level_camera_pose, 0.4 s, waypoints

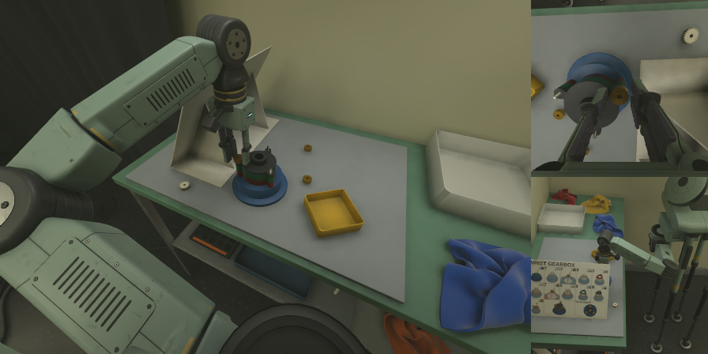R -69 332 410, 0 100 0, -88 0 48, 33. Base. Head 18 45. Camera 458, 0 71 71, 100 0 0
R483583352500600500412500548033 B500500500 E500500

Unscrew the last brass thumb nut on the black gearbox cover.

R483583352500600500412500548015
